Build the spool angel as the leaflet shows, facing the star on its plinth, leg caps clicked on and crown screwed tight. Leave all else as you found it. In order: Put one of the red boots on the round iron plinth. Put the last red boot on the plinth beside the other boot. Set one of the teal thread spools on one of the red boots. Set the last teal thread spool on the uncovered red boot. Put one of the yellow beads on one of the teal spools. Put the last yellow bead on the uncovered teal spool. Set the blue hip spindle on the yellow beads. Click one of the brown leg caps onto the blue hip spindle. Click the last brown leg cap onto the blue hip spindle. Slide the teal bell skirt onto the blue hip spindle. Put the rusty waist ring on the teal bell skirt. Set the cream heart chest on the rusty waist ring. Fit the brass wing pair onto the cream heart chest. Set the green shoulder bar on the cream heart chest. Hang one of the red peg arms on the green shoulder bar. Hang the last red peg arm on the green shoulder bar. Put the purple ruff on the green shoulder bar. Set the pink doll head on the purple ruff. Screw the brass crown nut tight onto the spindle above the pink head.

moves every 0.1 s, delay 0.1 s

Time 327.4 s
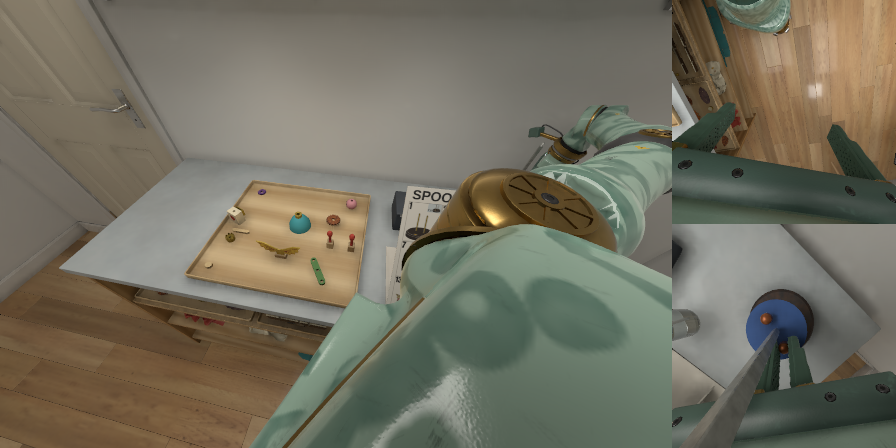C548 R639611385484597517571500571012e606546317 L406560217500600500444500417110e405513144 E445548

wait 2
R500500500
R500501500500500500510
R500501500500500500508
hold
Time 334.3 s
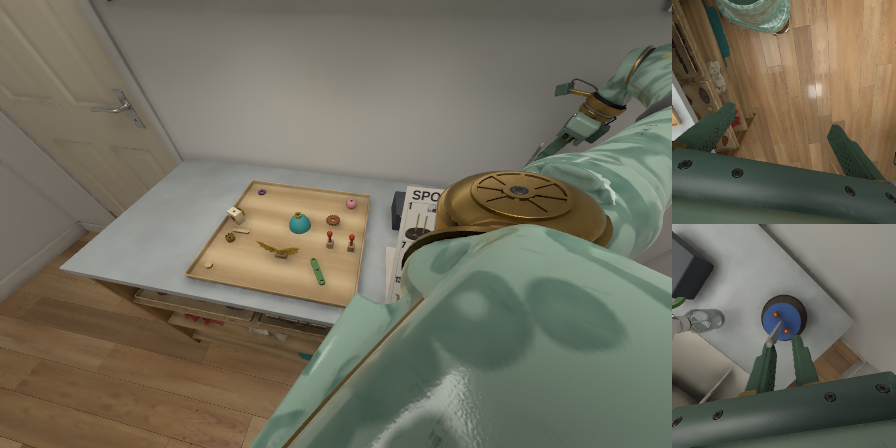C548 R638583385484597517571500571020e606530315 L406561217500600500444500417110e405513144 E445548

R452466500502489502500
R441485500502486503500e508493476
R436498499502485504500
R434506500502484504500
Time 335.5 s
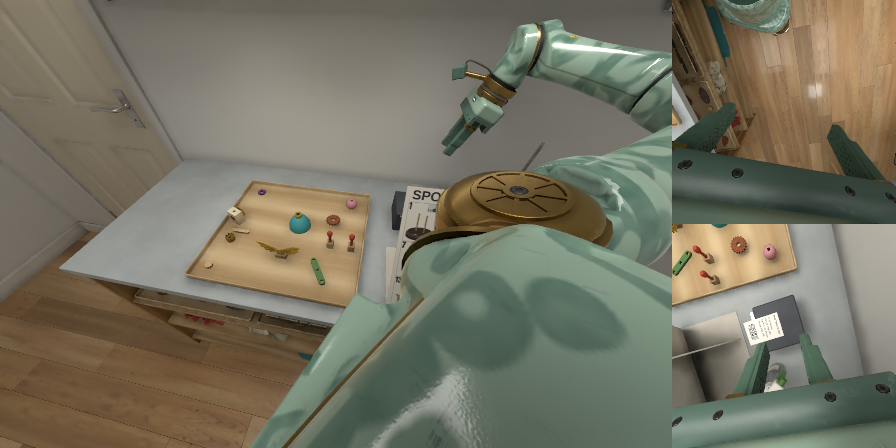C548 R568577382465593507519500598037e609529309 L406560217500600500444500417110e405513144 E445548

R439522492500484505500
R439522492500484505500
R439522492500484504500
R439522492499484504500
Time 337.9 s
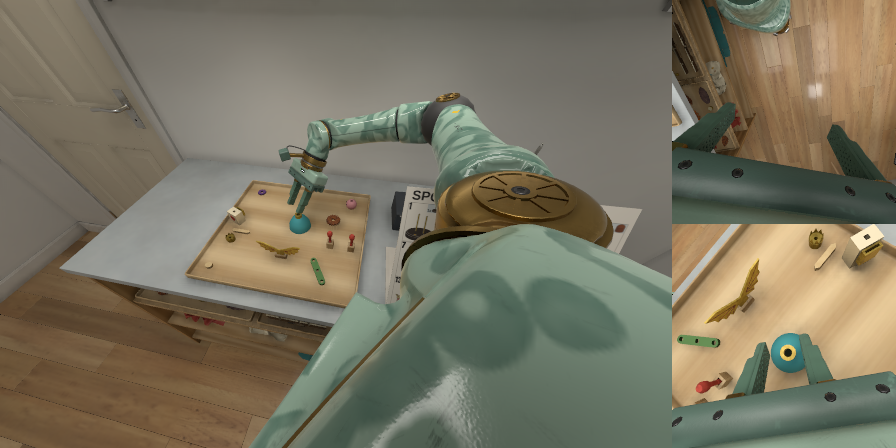C548 R470618370458584465436500577037e553548356 L406561217500600500444500417110e405513144 E445548

R500515500
R500509500
R500504500
hold
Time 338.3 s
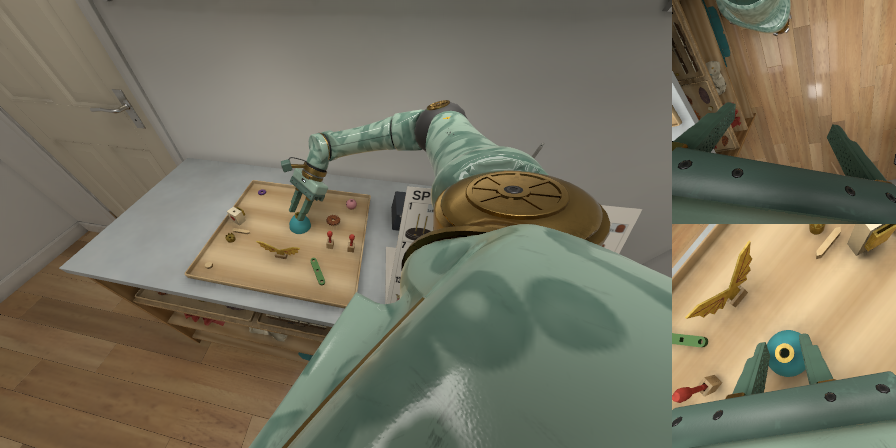C548 R470625370458584465436500577037e551551356 L406561217500600500444500417110e405513144 E445548

R501500500
R501500500500500500479
hold
hold
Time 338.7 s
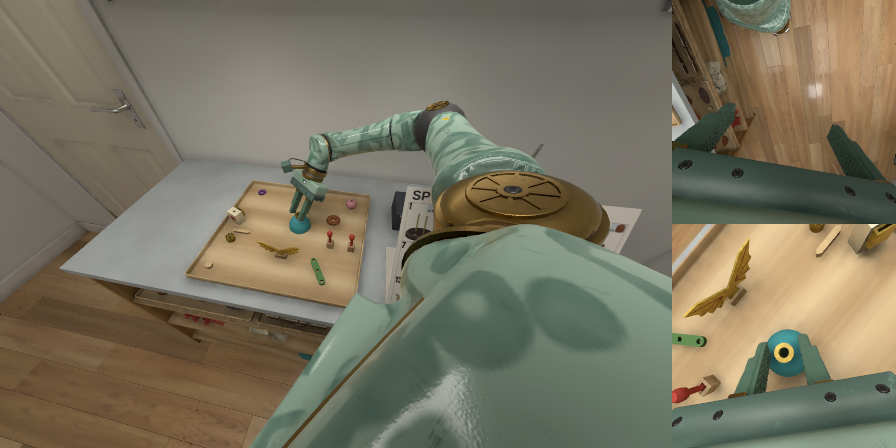C548 R470626370458584465436500577022e551551356 L406561217500600500444500417110e405513144 E445548

hold
R500498500500500500493
R500491500500500500504
R500481500
R500473499
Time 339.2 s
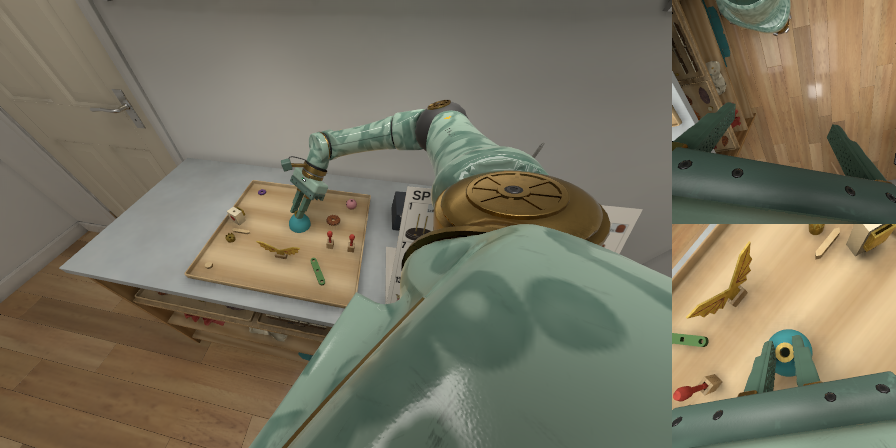C548 R470623370458584465436500577021e552551356 L406561217500600500444500417110e405513144 E445548

R500471499
R500481500
R500493500
hold
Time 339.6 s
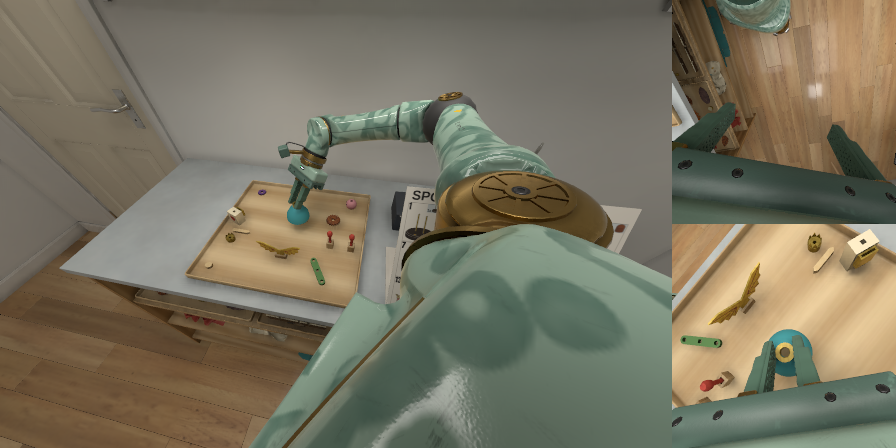C548 R470614370458584465436500577021e554548356 L406561217500600500444500417110e405513144 E445548

hold
hold
Re498494501
hold
Re496490502
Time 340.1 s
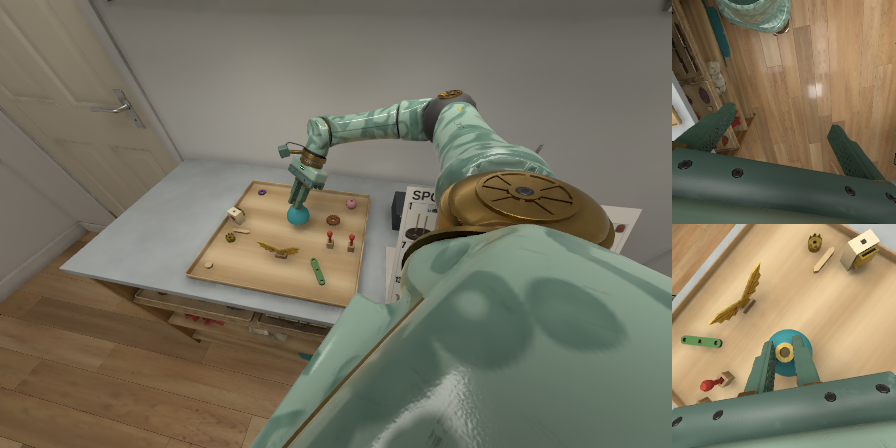C548 R470614370458584465436500577021e554547356 L406561217500600500444500417110e405513144 E445548

R500500499e495488502
Re497489501
hold
hold
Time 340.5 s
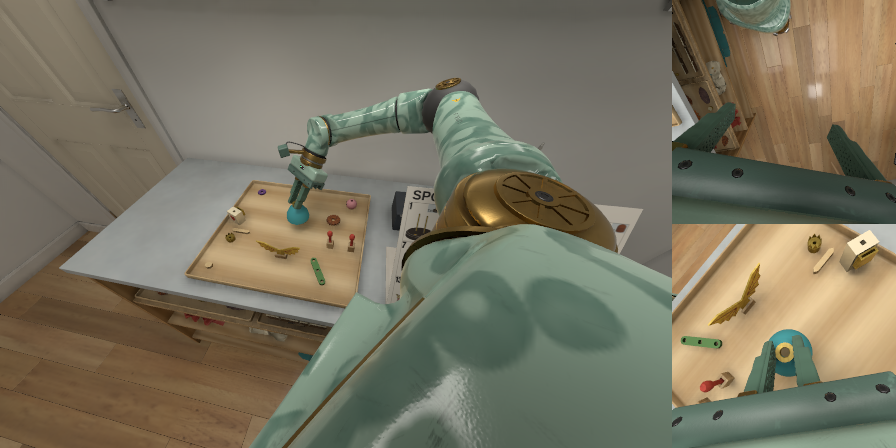C548 R470614370458584466436500577021e553542356 L406560217500600500444500417110e405513144 E445548

hold
R512495503500503500500
R526489507500507500500
R541483512500512500500
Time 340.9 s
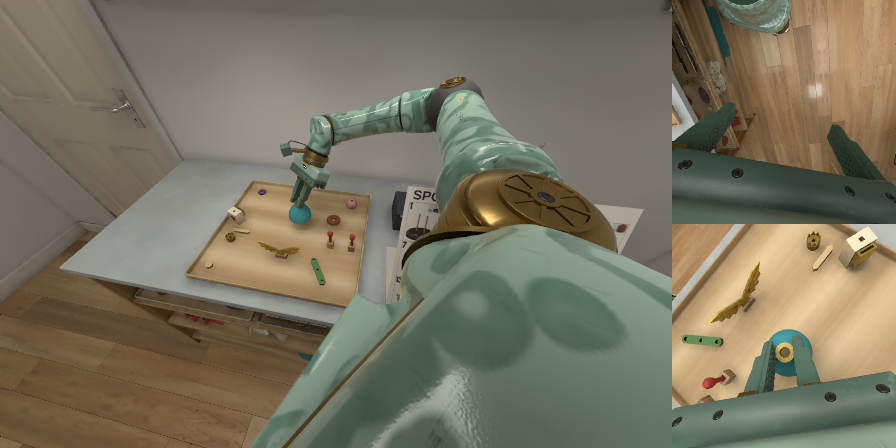C548 R473613371457584467438500579021e555542356 L406560217500600500444500417110e405513144 E445548

R551479515500515500500
R556478516499516500500
R559477516499517500500
R560477516500517499500
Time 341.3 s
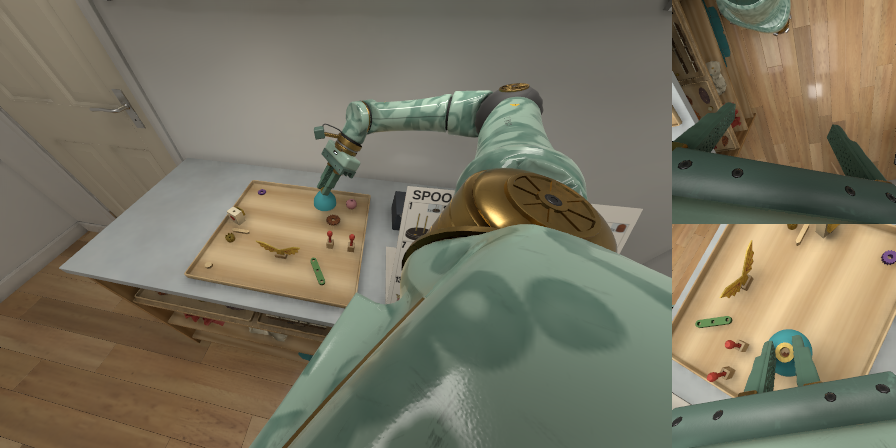C548 R493605377450584476457500590021e575542349 L406560217500600500444500417110e405513144 E445548

R560476516500517499500e541510466
R560476514500517500500e537511466
R561476513500518500500e533509466
R562476511500518499500e529505467
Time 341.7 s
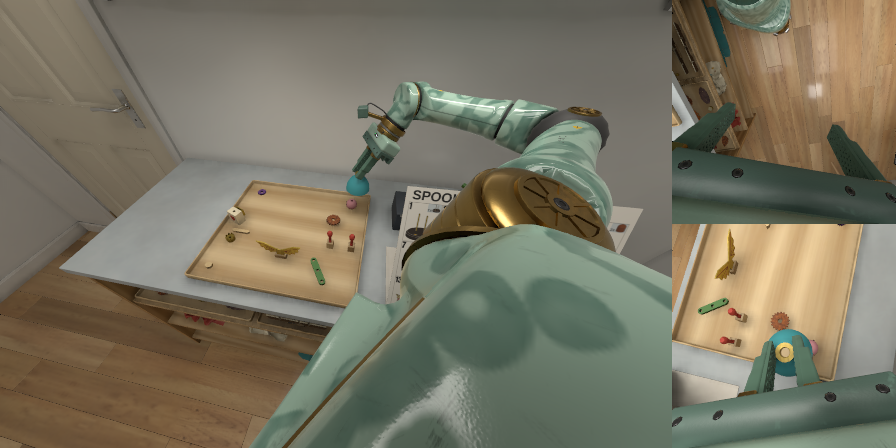C548 R518595384446583490480499598021e593546335 L406560217500600500444500417110e405513144 E445548

R562476510499518499500
R562476507500517499500
R563476505500517499500
R563475501500517500500e517496470
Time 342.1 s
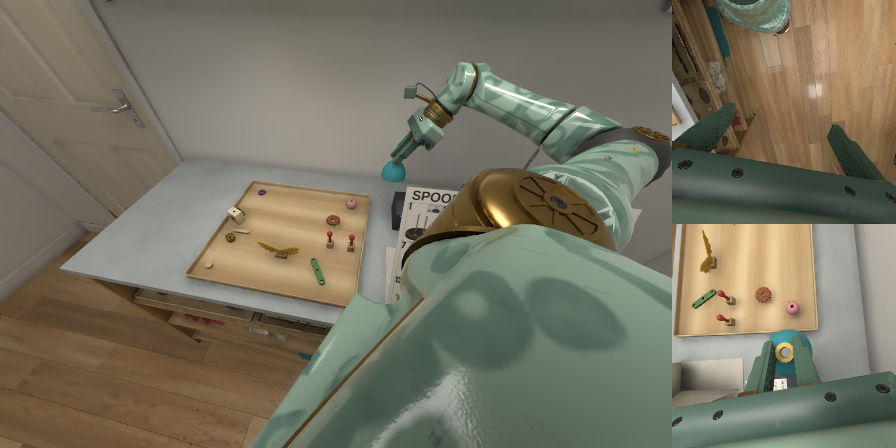C548 R544586387446584503505500600021e603547322 L406561217500600500444500417110e405513144 E445548

R563475497500518500500e515497470
R563476494500518500500e514494468
R562477491500518499500e512492470
R563478489500517499500
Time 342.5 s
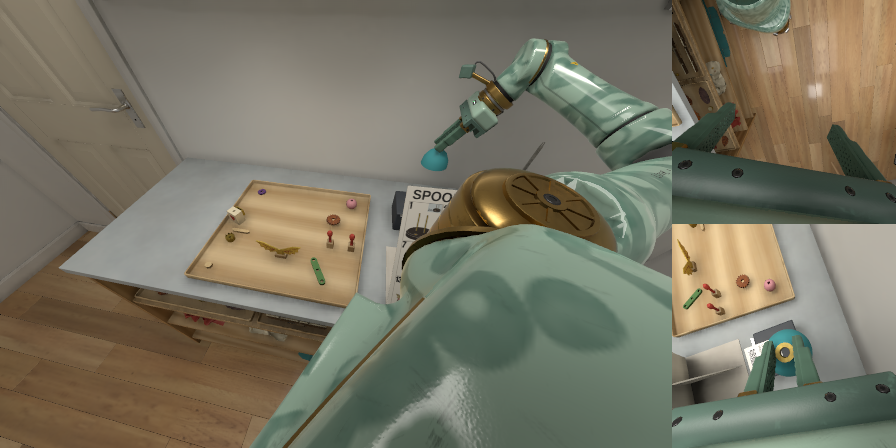C548 R570575386448584517531500595021e610545308 L406560217500600500444500417110e405513144 E445548

R563480488500517500500
R563481486500517500500
R563482484500518500500e505490474
R563483482500518499500e504490478
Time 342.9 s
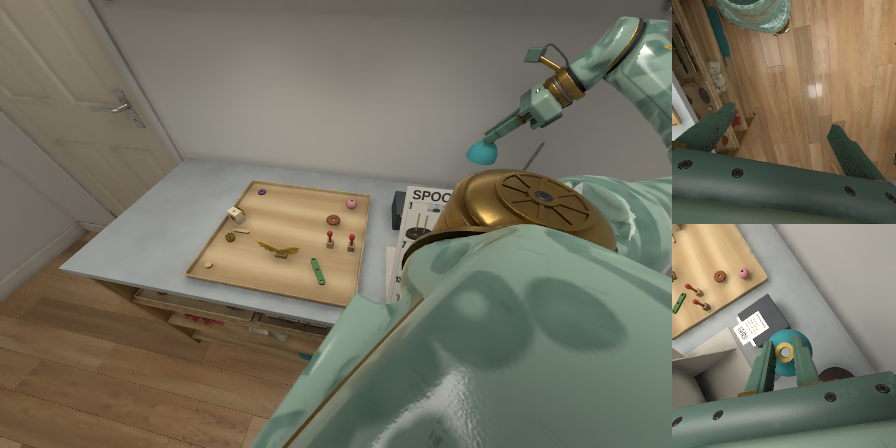C548 R596568381454584529553500585021e614540296 L406560217500600500444500417110e405513144 E445548

R563485481500518499500e503489481
R563485481500517499500e501486484
R561486482500517500500e500486490
R551486492500516500500e499487501
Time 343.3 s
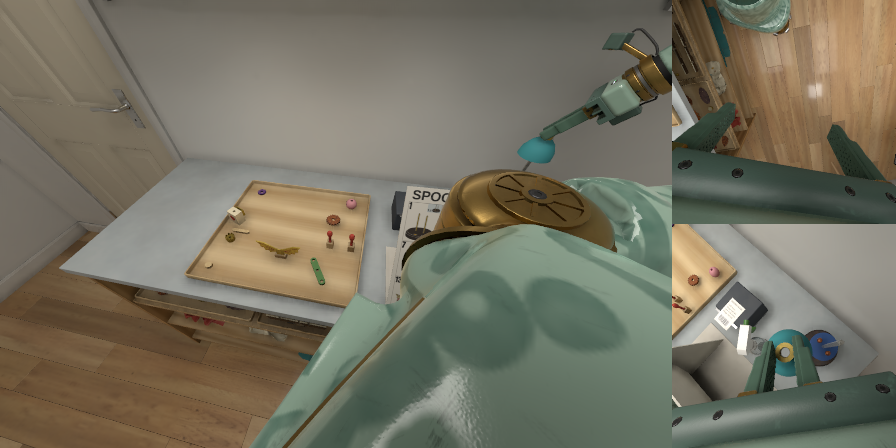C548 R622561373462584540572500569021e615536288 L406560217500600500444500417110e405513144 E445548

R538488504500514499500
R516493514500509499500
R498498517
R493500512
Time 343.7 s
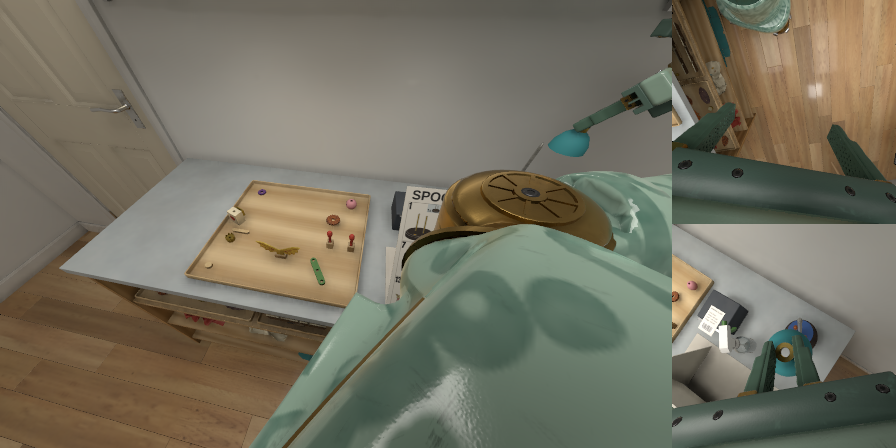C548 R635558375469584545583500556021e614531290 L406560217500600500444500417110e405513144 E445548

hold
hold
hold
R500501510
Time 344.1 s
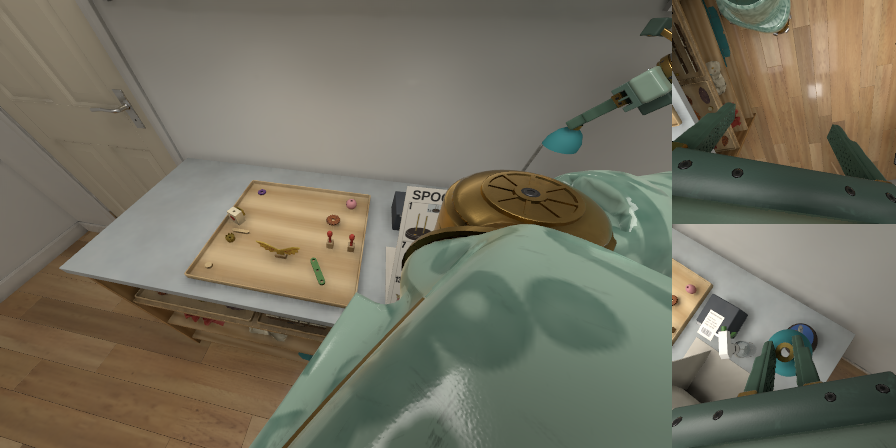C548 R633558377470584545583500556021e614531292 L406560217500600500444500417110e405513144 E445548

R500503520
R500504526
R501505525
R501506517
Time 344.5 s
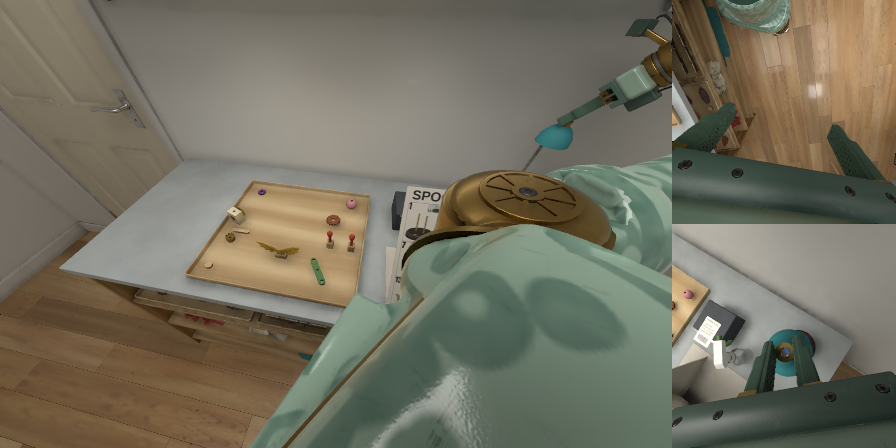C548 R633559385469584545583500556021e613531299 L406560217500600500444500417110e405513144 E445548

R500508509
R500511503
R500515501
R500521500
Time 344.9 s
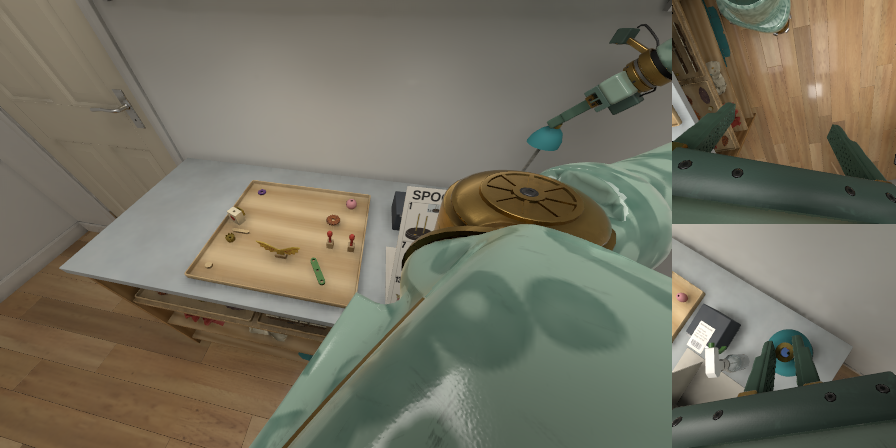C548 R633563389470584545583500556021e611532305 L406560217500600500444500417110e405513144 E445548

R500528499
R501532499
R501533499
R500533500e500523498
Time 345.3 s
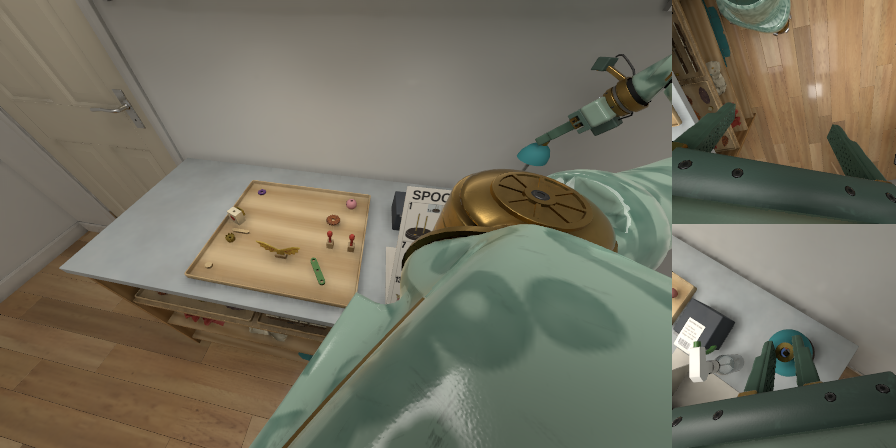C548 R633575389470584545583500556021e612538303 L406560217500600500444500417110e405513144 E445548

R500533500
R500532500
R500532499
R500531499
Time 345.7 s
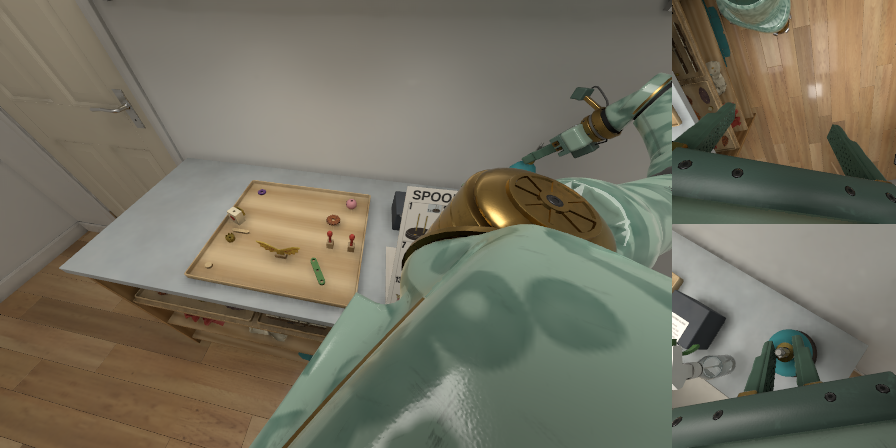C548 R633589389470584545583500556021e612547302 L406560217500600500444500417110e405513144 E445548

R500529499
R500522499
R500514499
R500506500
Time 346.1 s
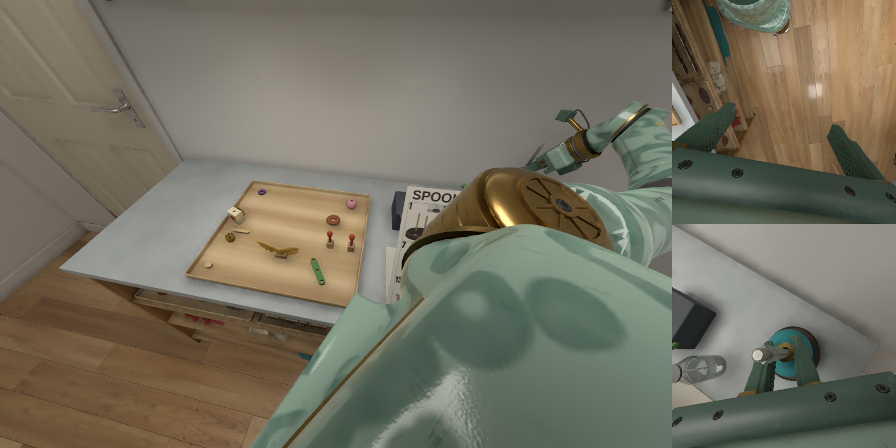C548 R633600389470584545583500556021e611553302 L406560217500600500444500417110e405513144 E445548

R500501500500500500510
R500499500500500500508
hold
hold
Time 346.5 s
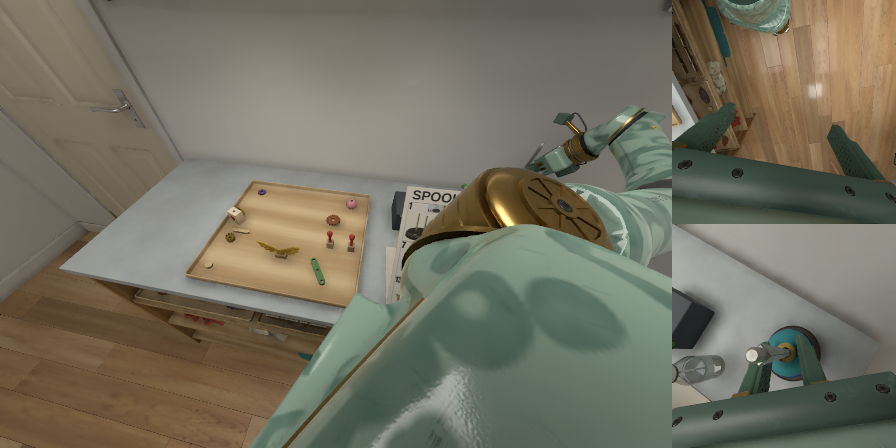C548 R633601389470584545583500556029e611554302 L406560217500600500444500417110e405513144 E445548

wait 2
R500493500
R500485500
R500470500
R500457500e503478501
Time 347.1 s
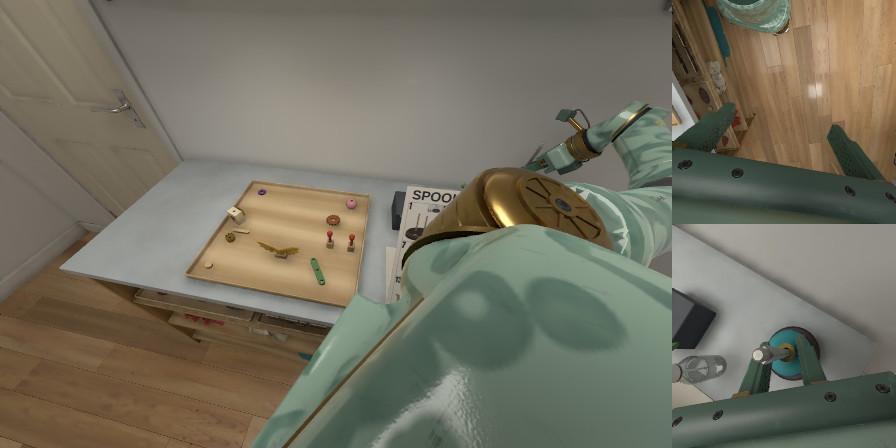C548 R633598389470584545583500556029e612552302 L406560217500600500444500417110e405513144 E445548

R499445500500499500500e502472503
R494439501500498500500e500469503
R480444503500493500500
R462457506500486500528
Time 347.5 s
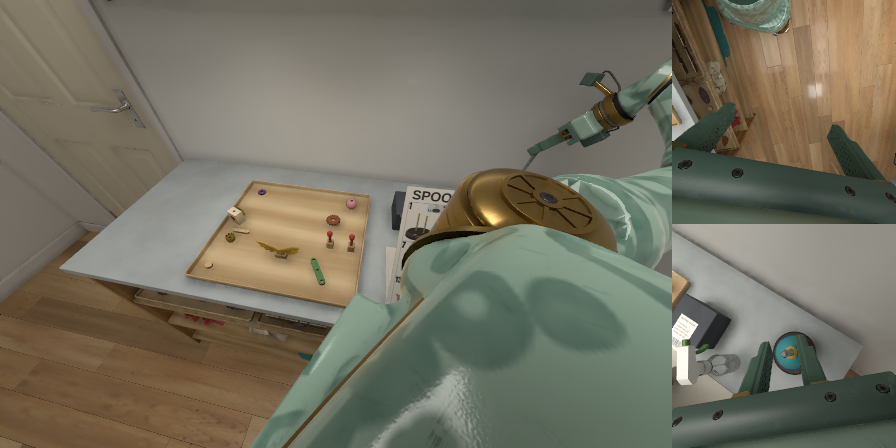C548 R633577389469584545582500557029e612541302 L406560217500600500444500417110e405513144 E445548

R447483509500480500500
R439506510500477501500
R436520509500476501500
R435522507500475501500e496514515
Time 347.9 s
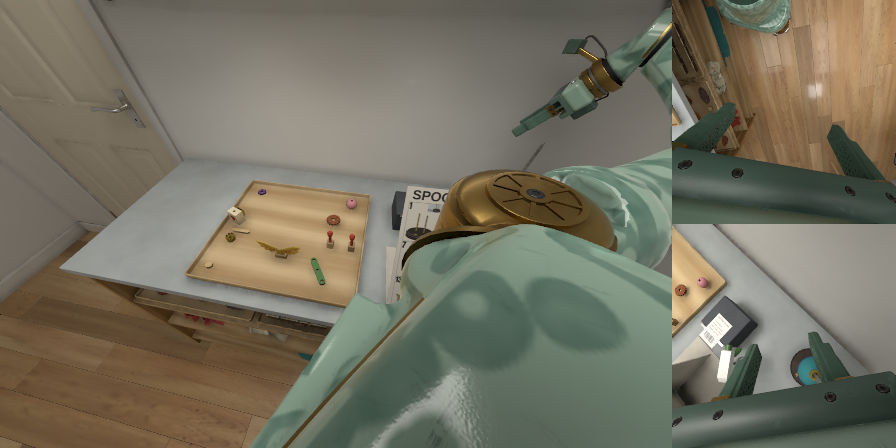C548 R613568392460584536566499575057e612536305 L406560217500600500444500417110e405513144 E445548

R435522504500475501500e494516517
R436522503500476501500
R435522500499476500500
R435520498499476500500
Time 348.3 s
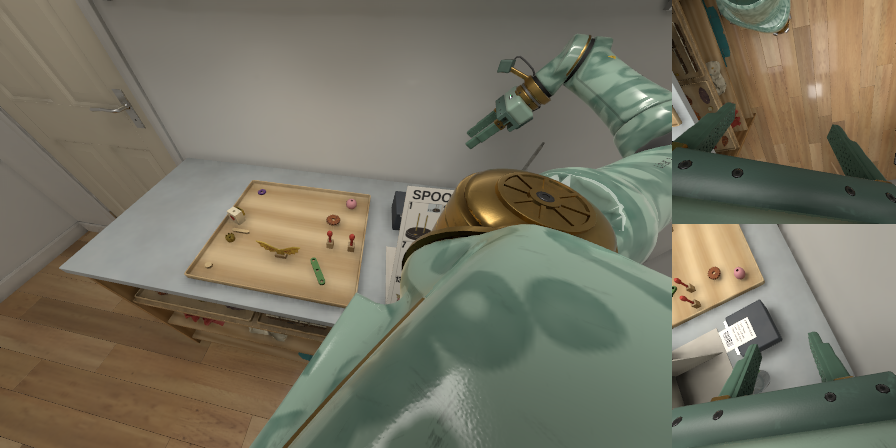C548 R587577394449584520536500593057e609542311 L406560217500600500444500417110e405513144 E445548

R437520496500476501500
R437520494500476501500e486508525
R438522492500476501500
R439524490500476501500
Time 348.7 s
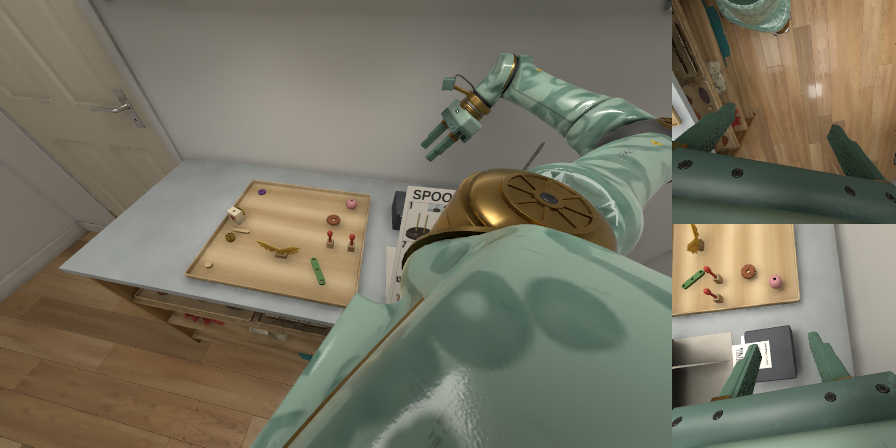C548 R560586392446584501502500600057e604544320 L406560217500600500444500417110e405513144 E445548

R441528487500476500500
R443529485500476500500
R445532484500476500500
R447534483500476501500
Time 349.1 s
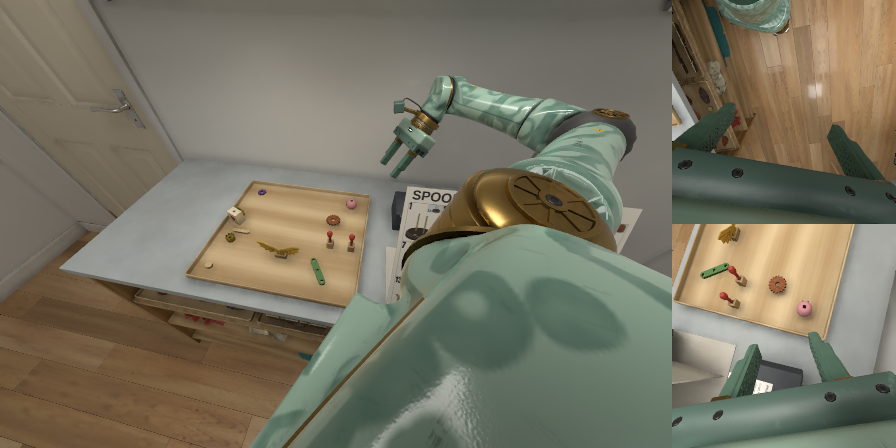C548 R535597387449584483468500595057e596545332 L406561217500600500444500417110e405513144 E445548

R449536482500476501500
R451536482500476500500
R453536482500477500500
R456534483500478500500
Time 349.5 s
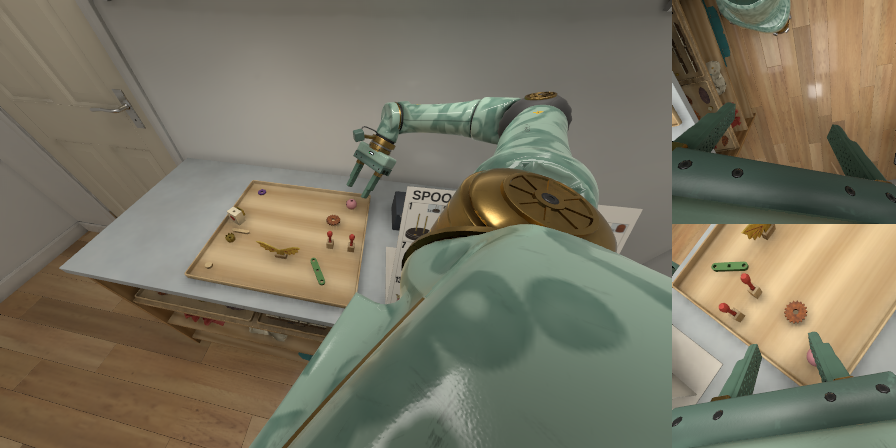C548 R513612380458584466437500578057e581543345 L406560217500600500444500417110e405513144 E445548

R465528486500483501500
R476521490500488501500
R488511495501494500500
R496503498501498500500
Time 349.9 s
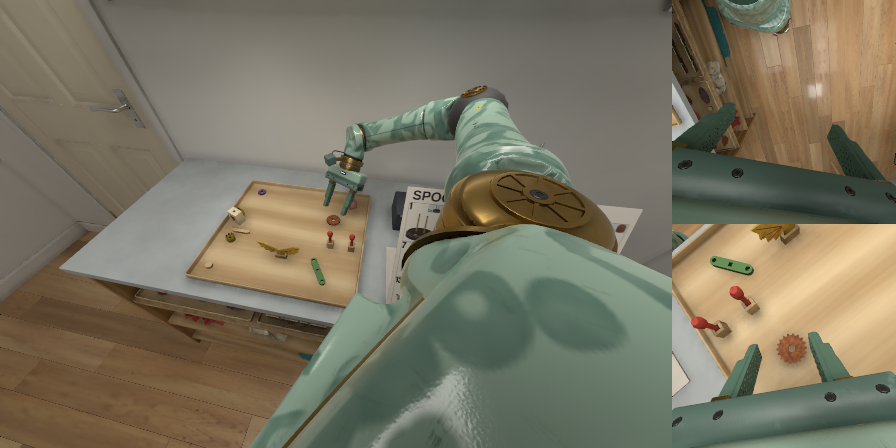C548 R498624373468584456419500559057e563545353 L406561217500600500444500417110e405513144 E445548

hold
hold
hold
hold
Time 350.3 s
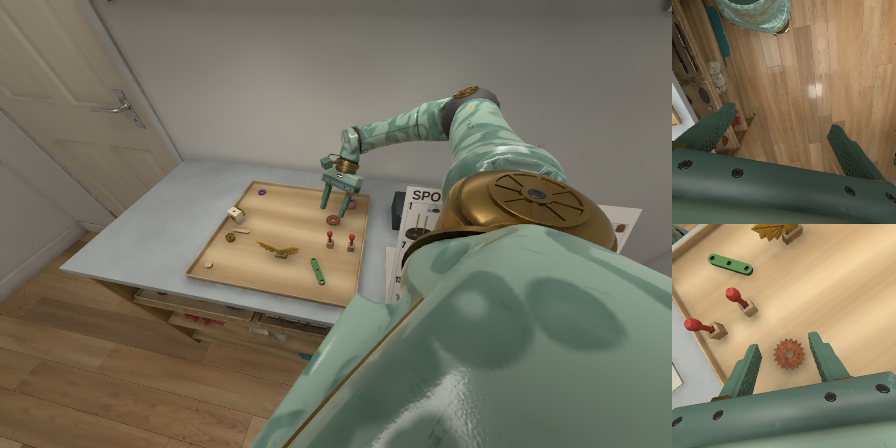C548 R497625373469584456418500558057e562545354 L406561217500600500444500417110e405513144 E445548

R500511501
R500521501e489504503
R501524501e488505503
R500519501e489506503
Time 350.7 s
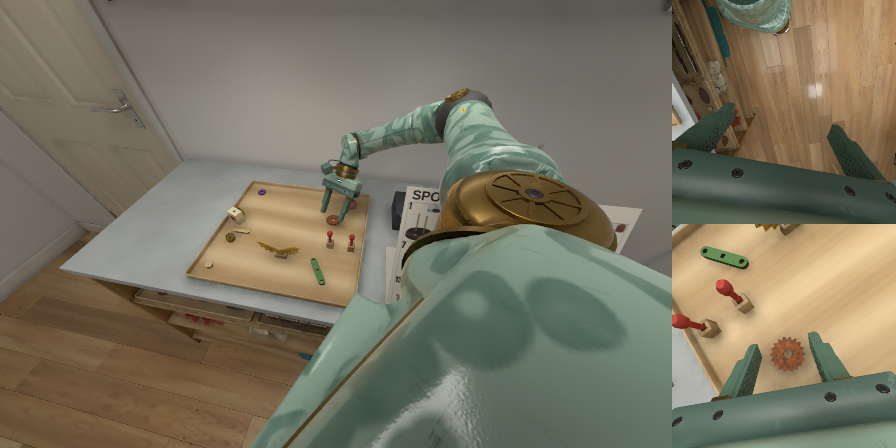C548 R497630373469584456418500558057e560546355 L406560217500600500444500417110e405513144 E445548

R501514500
R501509499
hold
R500501500
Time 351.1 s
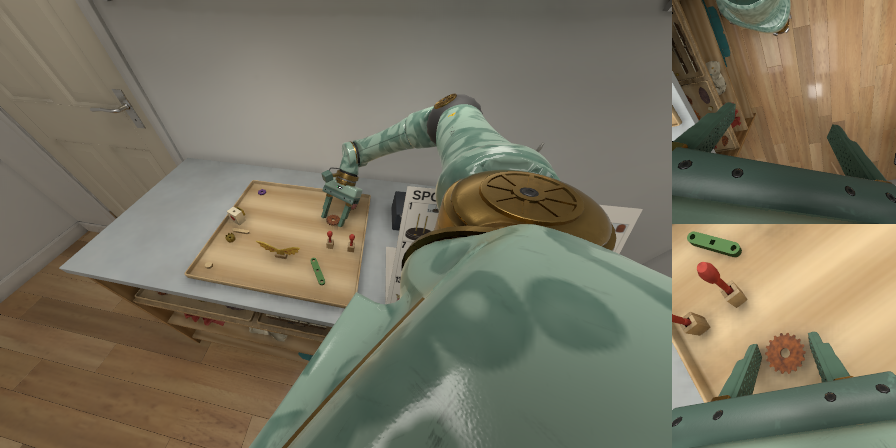C548 R497636373469584456418500558057e556548355 L406560217500600500444500417110e405513144 E445548

hold
R500500500500500500479
hold
hold
hold
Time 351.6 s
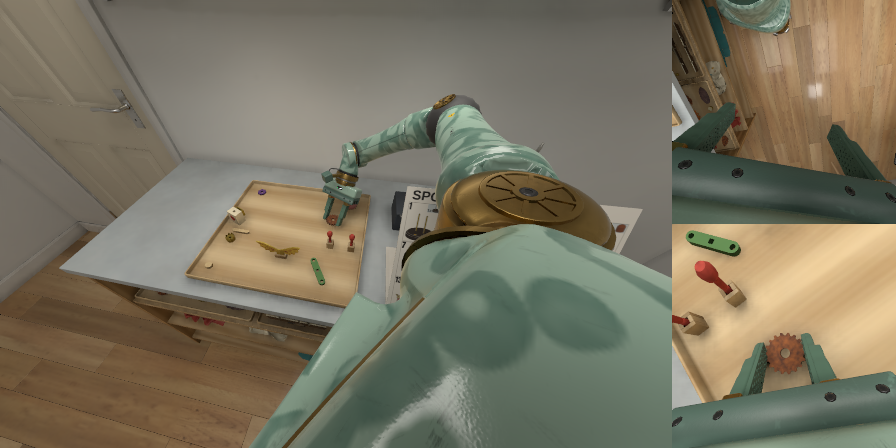C548 R497636374468584456418500558041e556548355 L406560217500600500444500417110e405513144 E445548

R500494500
R500485500500500500493
R500477499500500500504
R500472499
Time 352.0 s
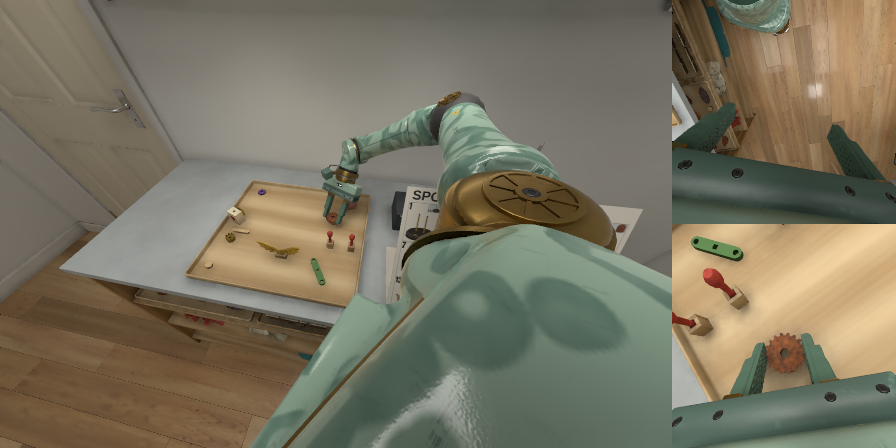C548 R497632374469584456418500558041e558547355 L406560217500600500444500417110e405513144 E445548

R500476499
R500487500
hold
hold
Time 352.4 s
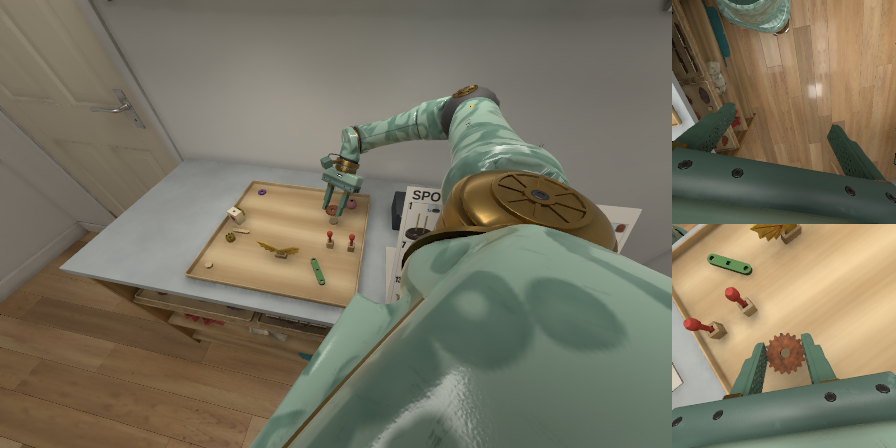C548 R497624374469584456418500558041e562544354 L406561217500600500444500417110e405513144 E445548

hold
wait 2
R513494505500505500500
R527488510500510500500
R543483516500515501500
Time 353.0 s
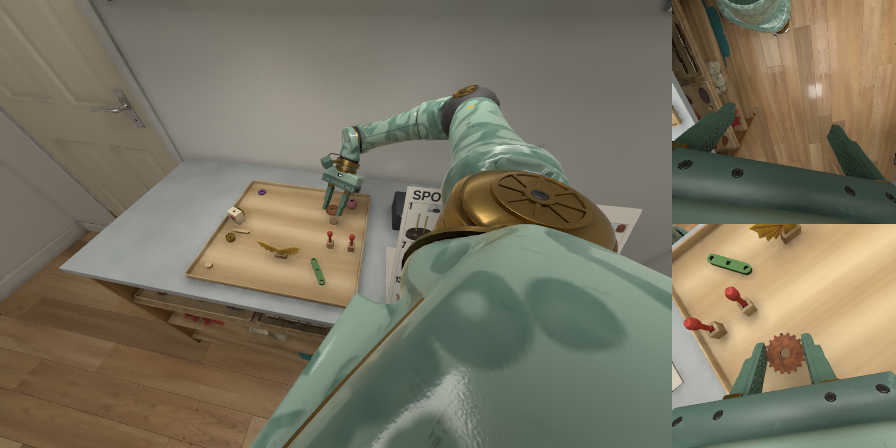C548 R499624374468584456420500560041e563544354 L406561217500600500444500417110e405513144 E445548

R551481520500519500500
R557480522500521500500
R558481522500521500500
R560483522500521500500e532505473
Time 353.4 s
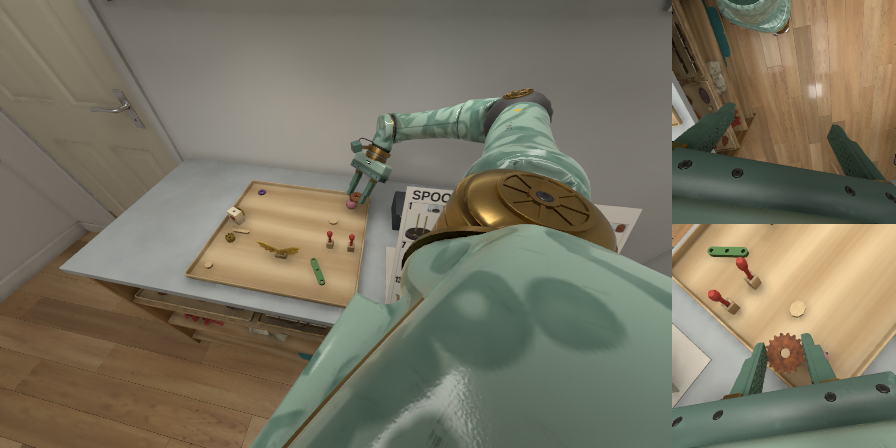C548 R518616382457584466437500578041e580543345 L406560217500600500444500417110e405513144 E445548

R560485522500522500500e528506476
R561489521500522500500e523505479
R562491522500521499500e517501483
R563493520500521499500e512501487
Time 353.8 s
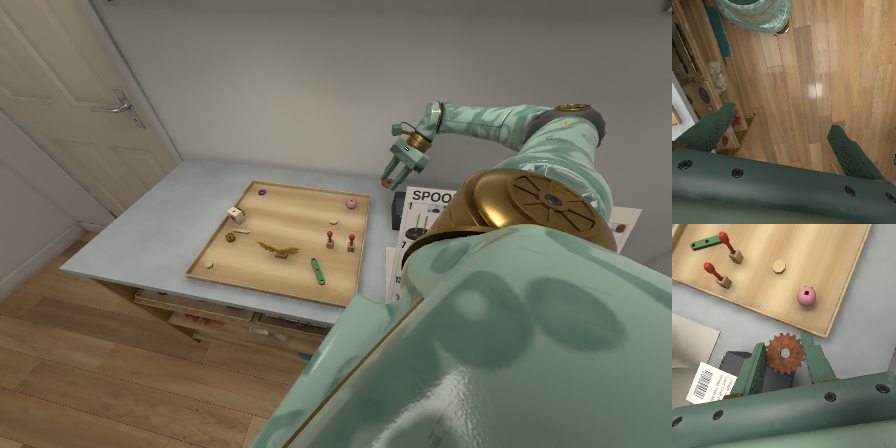C548 R543610392448583481465499594041e593545335 L406561217500600500444500417110e405513144 E445548

R563493519500522500500e510501489
R564489515500523500500e510499489
R563483510500523500500e511497486
R562476503500524499500e515494481
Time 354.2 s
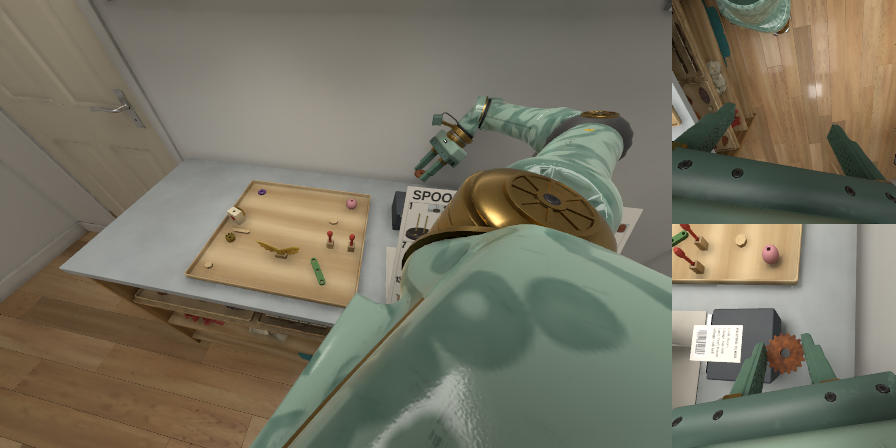C548 R570607399445583497495500600041e597545330 L406560217500600500444500417110e405513144 E445548

R558471497500524499500e517491476
R555465492501524500500e519487471
R552461488501523500500e518485469
R549458484500522500500e516484468
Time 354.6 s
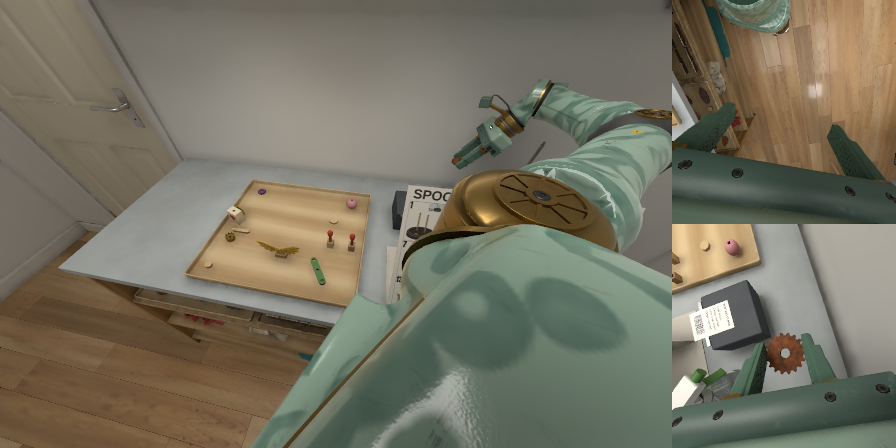C548 R595595399447584516530500596041e605541320 L406560217500600500444500417110e405513144 E445548

R546456481500522500500
R543455480500521500500
R543454479500521500500
R543454478500521500500
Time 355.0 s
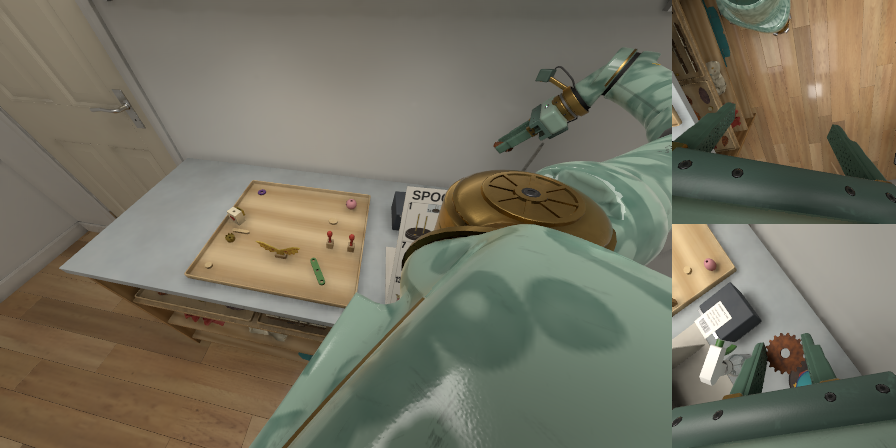C548 R614578392455583532558500581041e610534307 L406561217500600500444500417110e405513144 E445548

R543459478500521500500
R537482481500518500500
R528507486501514500500
R515521493
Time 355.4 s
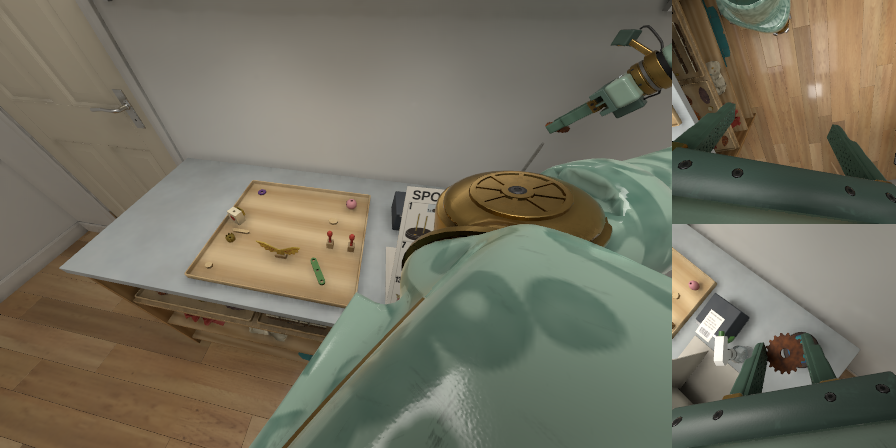C548 R632563383466584543579500561041e612526299 L406561217500600500444500417110e405513145 E445548

R506521498500502500500
R501513500
hold
hold
